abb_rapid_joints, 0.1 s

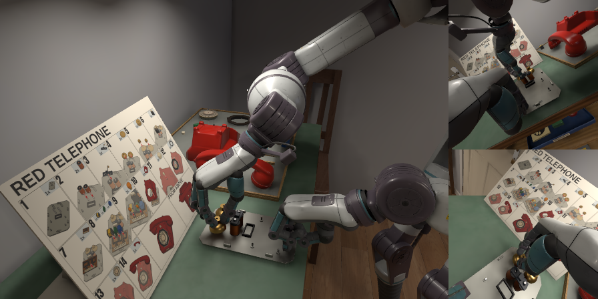R joints 65 27 -68 97 17 -83 75, 741 -24 51, 4 0 -100, 98 -21 4, 6, tips 21 41 153, 33 66 154, 9 68 154. L joints 33 40 -40 114 32 -45 12, 620 83 25, 21 -17 -96, -77 58 -27, 0, tips 30 -54 100, 26 -58 153, 8 -54 93. Torso joints 523. Base. Camera 924 523 503, -31 -84 -44, -94 34 1
T_ROB_R: MoveAbsJ [65.5,26.6,-68.1,97.1,16.8,-83.2,75.1], vmax, fine, tool0;
T_ROB_R: g_MoveTo 5.7;
T_ROB_R: Set_thumb [20.9,40.6,152.8];
T_ROB_R: Set_index [32.8,65.6,153.5];
T_ROB_R: Set_middle [8.8,67.8,154.0];
T_ROB_L: MoveAbsJ [32.8,40.2,-39.9,113.7,32.2,-45.5,12.2], vmax, fine, tool0;
T_ROB_L: g_MoveTo 0.0;
T_ROB_L: Set_thumb [29.6,-54.4,99.8];
T_ROB_L: Set_index [26.0,-58.4,153.2];
T_ROB_L: Set_middle [8.4,-54.0,93.3];
Set_torso [523.0];
Set_base [0.0,0.0,0.0];

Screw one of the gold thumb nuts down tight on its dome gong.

T_ROB_R: MoveAbsJ [64.7,20.1,-66.2,92.6,11.2,-98.6,89.3], vmax, fine, tool0;
T_ROB_R: g_MoveTo 0.0;
T_ROB_R: Set_thumb [22.7,50.5,150.3];
T_ROB_R: Set_index [31.9,61.4,151.9];
T_ROB_R: Set_middle [8.3,61.9,151.3];
T_ROB_L: MoveAbsJ [32.8,39.9,-40.2,113.1,31.9,-45.5,12.0], vmax, fine, tool0;
T_ROB_L: Set_thumb [29.6,-55.1,100.1];
T_ROB_L: Set_index [25.9,-58.2,153.4];
T_ROB_L: Set_middle [8.3,-54.0,93.2];
Set_base [0.0,0.3,0.0];
